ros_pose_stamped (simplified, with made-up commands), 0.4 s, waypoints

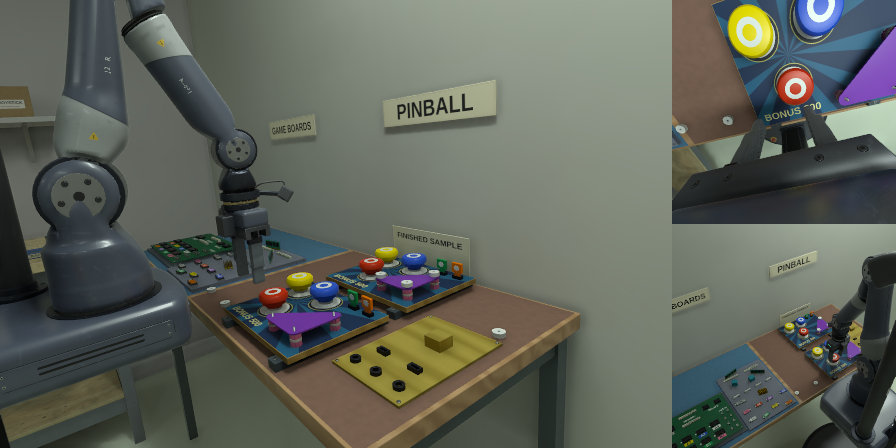R 288 -46 86, 0 -1 -100, 3 -100 1, 55. Base. Camera 12 -725 312, 56 80 -21, 80 -59 -9
pose: {position: {x: 0.2882, y: -0.0463, z: 0.0855}, orientation: {x: 1.000, y: 0.014, z: -0.002, w: 0.003}}
gripper: {position: 0.0552}
base: {forward: 0.0000, left: 0.0000, turn_left: 0.000}

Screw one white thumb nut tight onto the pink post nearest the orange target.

pose: {position: {x: 0.2860, y: 0.0387, z: 0.0814}, orientation: {x: 0.979, y: 0.204, z: 0.001, w: -0.001}}
gripper: {position: 0.0472}
